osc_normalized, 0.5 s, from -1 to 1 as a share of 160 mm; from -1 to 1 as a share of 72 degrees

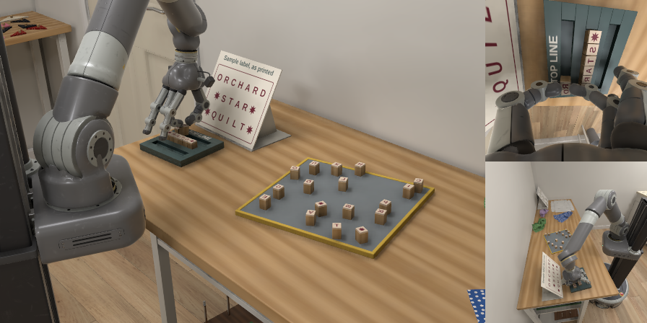R 357 474 47, -14 -8 -99, -87 -46 16, 11, tips 0 -20 158, 30 94 176, 0 15 160, -30 100 175. Base. Camera 45 -1201 748, 24 87 -44, 95 -30 -5

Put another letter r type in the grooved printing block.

[-0.006, 0.001, -0.035, 0.032, -0.062, 0.000, 1.00, 0.000, 0.000, 0.000, 0.000, 0.000, 0.000, 0.000, 0.000, 0.000, 0.000, 0.000, 0.000, 0.000, 0.000, 0.000]
